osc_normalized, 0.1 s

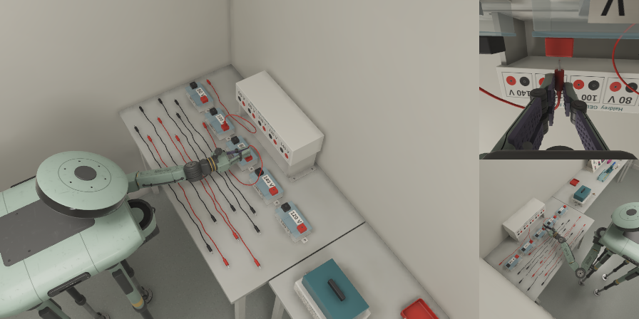R 774 157 117, 100 -9 0, 9 100 -1, 10. Base. Camera 181 -794 1669, 29 49 -82, 86 -51 0

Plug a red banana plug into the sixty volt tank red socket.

[0.000, -0.002, -0.013, 0.000, 0.000, 0.000, 1.00, 0.000, 0.000, 0.000]
